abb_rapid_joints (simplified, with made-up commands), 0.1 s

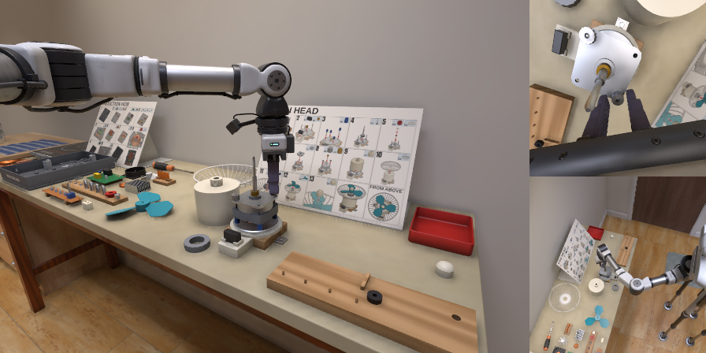R joints -41 92 93 83 88 87 -167, 828 -6 916, 1 0 -100, 82 58 1, 26. Torso joints 664. Base. Camera 314 -320 1140, 79 52 -32, 54 -84 -3
MoveAbsJ [-40.6,92.3,93.3,82.6,87.6,86.9,-167.1], v10, fine, tool0;
g_MoveTo 25.7;
Set_torso [663.8];
Set_base [0.0,0.0,0.0];

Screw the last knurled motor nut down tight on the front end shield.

MoveAbsJ [-40.6,92.3,93.3,82.6,87.6,86.9,-168.1], v10, fine, tool0;
Set_base [0.1,-0.1,0.0];
